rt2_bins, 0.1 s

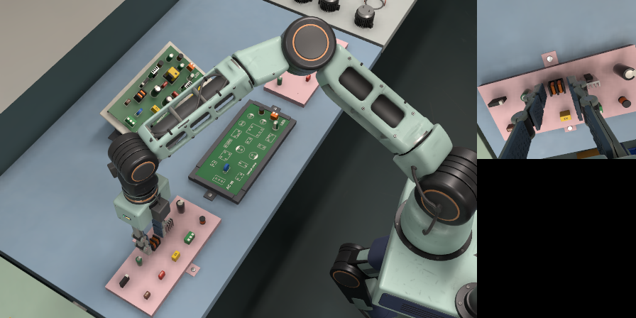R 557 195 48, 0 0 -100, -18 -98 0, 36. Base. Camera 172 693 1158, 21 -55 -81, -93 -36 0

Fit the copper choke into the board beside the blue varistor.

0 128 128 127 128 128 128 188 128 128 128
